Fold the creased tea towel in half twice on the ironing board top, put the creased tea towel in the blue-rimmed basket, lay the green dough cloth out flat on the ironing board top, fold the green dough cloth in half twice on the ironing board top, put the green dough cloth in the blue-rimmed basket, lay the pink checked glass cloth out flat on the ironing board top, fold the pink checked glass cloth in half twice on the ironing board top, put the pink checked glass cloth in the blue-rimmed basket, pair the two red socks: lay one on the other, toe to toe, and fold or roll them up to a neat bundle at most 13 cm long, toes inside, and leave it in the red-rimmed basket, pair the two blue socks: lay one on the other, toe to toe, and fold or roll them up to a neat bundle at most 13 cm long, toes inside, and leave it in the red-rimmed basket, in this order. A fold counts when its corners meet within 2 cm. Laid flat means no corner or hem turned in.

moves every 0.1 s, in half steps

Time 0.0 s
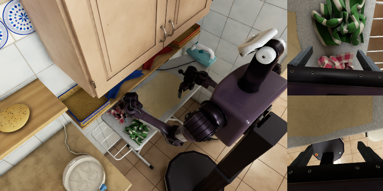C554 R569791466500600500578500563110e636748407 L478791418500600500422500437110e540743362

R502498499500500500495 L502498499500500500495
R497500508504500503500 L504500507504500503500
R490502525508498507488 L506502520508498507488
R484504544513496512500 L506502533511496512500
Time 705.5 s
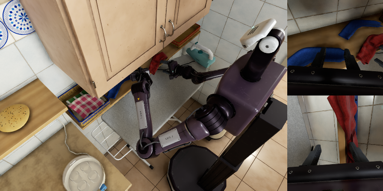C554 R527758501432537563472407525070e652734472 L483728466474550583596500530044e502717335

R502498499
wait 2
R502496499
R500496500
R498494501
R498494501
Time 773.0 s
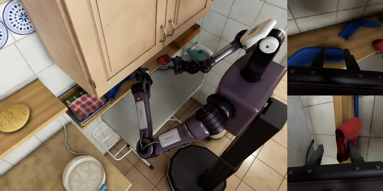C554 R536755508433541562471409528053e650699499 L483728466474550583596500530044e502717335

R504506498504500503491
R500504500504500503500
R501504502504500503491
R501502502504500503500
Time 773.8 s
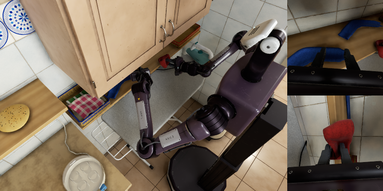C554 R536753508430530565478405521019e646700499 L484728466474550583596500530044e502717336

R496494505504500503492
R496492505504500503500
R496494505501500502494
R496490505500500500494
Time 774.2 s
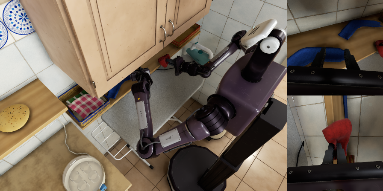C554 R535751508429527565480404518007e645700499 L483728466474550583596500530044e502717336

R496488505
R496490505
hold
R500496500
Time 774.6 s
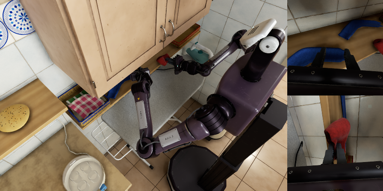C554 R535749509429527565480404518007e646699500 L483728467474550583596500530044e502717335

hold
hold
hold
hold
R500488500501500502500
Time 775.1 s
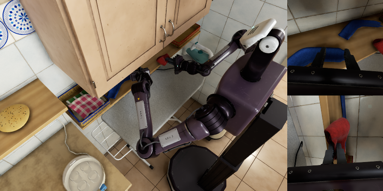C554 R535749509429527565480404518007e646699500 L483728467474550583596500530044e502717335

R500476500
R501468502502500504500
R502466504505500504500
R505466504505502504500
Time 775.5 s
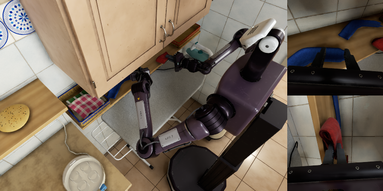C554 R534742510429524566482403516007e648697500 L483728467474550583596500530044e502717335

R505466504
R506468508504502503500
R509470513505504504500
R513470516
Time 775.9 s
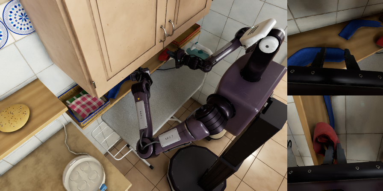C554 R536736513430521568485402515007e650695500 L483728467474550583596500530044e502717335

R514470518504502503500
R517472520505504504500
R519474520
R517478520502502504500
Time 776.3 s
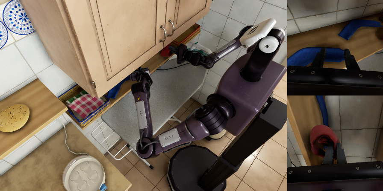C554 R539730518431518570487402513007e655692500 L483728467474550583596500530044e502717335

R515482517e510486502
R508488507503502501500
R503496501
R501500497500500500500
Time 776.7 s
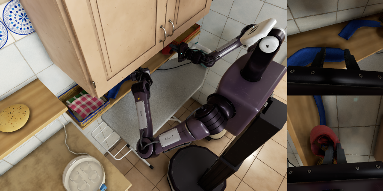C554 R540728520431517571488402512007e656690500 L483728467474550583596500530044e502717335

hold
hold
hold
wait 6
R505490506
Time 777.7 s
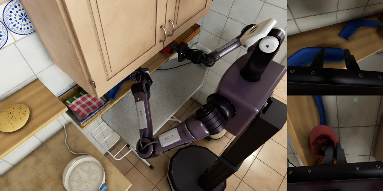C554 R541728520431518570488402512007e657690500 L483728467474550583596500530044e502717335

R510480515501500502500
R516472523502498504500
R520466530
R523466536503498501500
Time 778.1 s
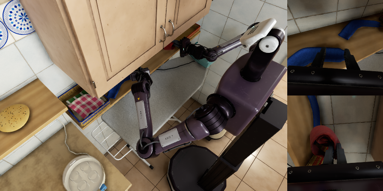C554 R544722527430516570489401511007e663686499 L483728467474550583596500530044e502717335

R523470540504498503500
R524476542
R522482543501498502500
R524486546
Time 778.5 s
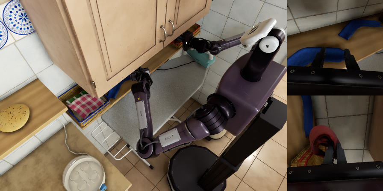C554 R549717537429514569490401510007e671682496 L483728467474550583596500530044e502717335

R525488548503498501500
R526490547
R526490547
R527492549501498502500
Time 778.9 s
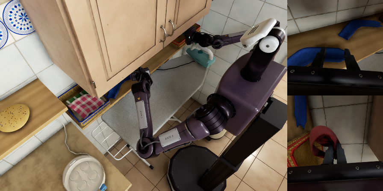C554 R554715548429513569491401509007e676679494 L483728467474550583596500530044e502717335

R526496547
R526498547
R528498546
R528498546
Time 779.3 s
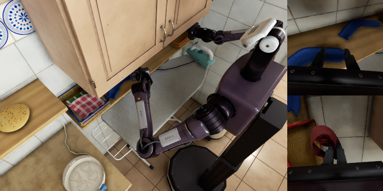C554 R560715560428512568491401509007e679678492 L483728467474550583596500530044e502717335

R527498545499498498500
R530498545
R532498544
R531500543499500498500
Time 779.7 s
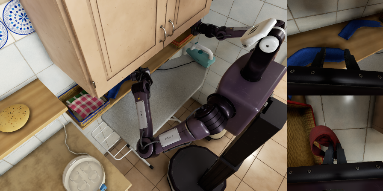C554 R567716571428514568490401509007e681677492 L483728467474550583596500530044e502717335

R531500543
R533502542499500498500
R534504541
R533504539499500498500
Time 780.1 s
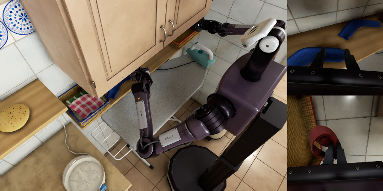C554 R574717581428516567489401510007e681677491 L483728467474550583596500530044e502717335

R531504534
R526504525499500498500
R518502518
R511498508
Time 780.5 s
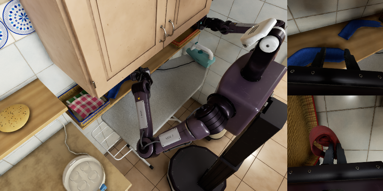C554 R579718587428517567487401511007e681677491 L484728467474550583596500530044e502717335

hold
R500498496500500500500
hold
hold
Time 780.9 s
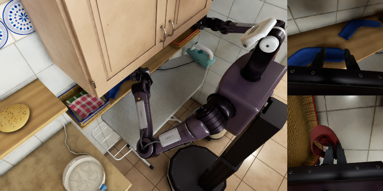C554 R579718587428517567487401512007e681677491 L483728467474550583596500530044e502717335

hold
hold
R497496495
hold
R500496496
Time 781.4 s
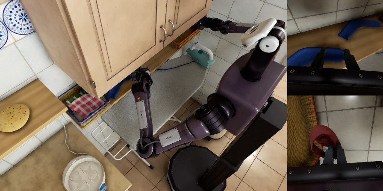C554 R579718587428517567487401512007e681677491 L483728467474550583596500530044e502717335

hold
hold
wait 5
R502500499501500502500
R503504501502500504500
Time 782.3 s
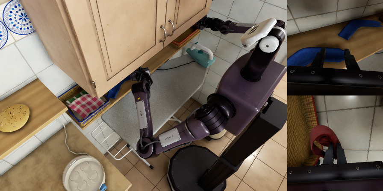C554 R579718587428517567488401511007e681677492 L483728467474550583596500530044e502717335

R504510503505500504500
R505512504505500504500
R505514506505500506500e481506512
R505516504508500507500
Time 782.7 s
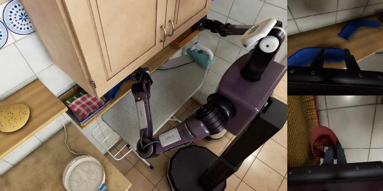C554 R580722589427512567491401509007e678679493 L483728467474550583596500530044e502717335

R501514502508500507500
R502520499505500504500
R501520497505500504500
R500522496
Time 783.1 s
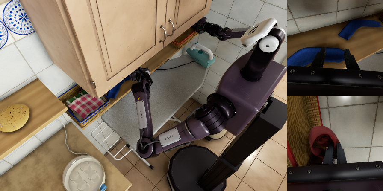C554 R581727590427506568495400504007e675682495 L483728467474550583596500530044e502717335

R500522496
R501520497
R500520496495500496500
R500518496490500489500
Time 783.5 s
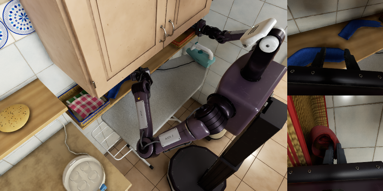C554 R580732590427508567494400506007e673683495 L483728467474550583596500530044e502717335

R503512496488500486500
R502510495488500486500
R502508495486500487500
R502508495486500487500
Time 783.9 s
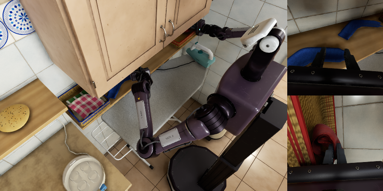C554 R581735590428522566484403515007e675681495 L484728467474550583596500530044e502717335

R502506495488500486500
R502506495487500484500
R502506495486500487500
R502506495486500487500
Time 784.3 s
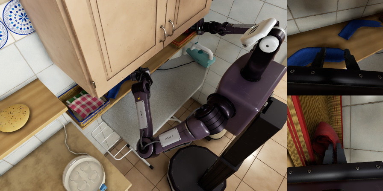C554 R581737589431536563474407525007e676679494 L483728467474550583596500530044e502717335

R502506495487500484500
R502504495488500486500
R502506495486500487500
R502506495486500487500
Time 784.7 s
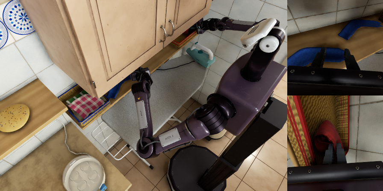C554 R582739589436549559464413534007e675678495 L483728467474550583596500530044e502717335

R502508495488500486500
R503506496488500486500
R503506496487500484500
R500506496487500484500
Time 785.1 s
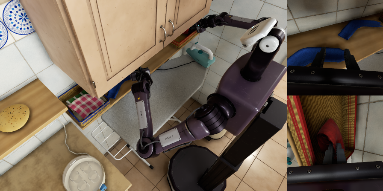C554 R582741589442562553455421542007e671677497 L483728467474550583596500530044e502717335

R499506494489500488500
R502506495490500489500e471490515
R502504495491500491500
R501500497494500492500
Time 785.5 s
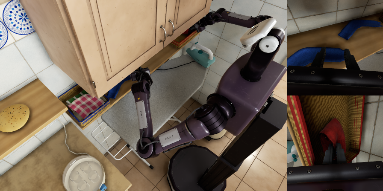C554 R582743589447570548448429547007e667675499 L483728467474550583596500530044e502717335

hold
hold
hold
R502498495496500497500
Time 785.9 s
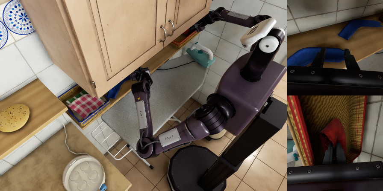C554 R582743589449572547447430548007e666675499 L483728467474550583596500530044e502717335

R502500495495502494500
R500500496495500494500
R500502496495500494500
R502502495495500496500
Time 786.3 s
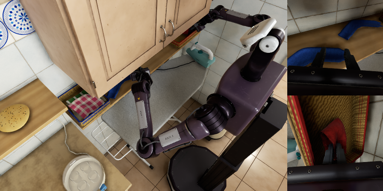C554 R582744588452576544444435551007e663675500 L483728467474550583596500530044e502717335

hold
hold
hold
hold
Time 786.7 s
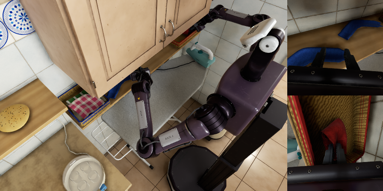C554 R582744588452577543444436552007e663675501 L484728467474550583596500530044e502717335

R499498498500500500509
hold
R500498496
hold
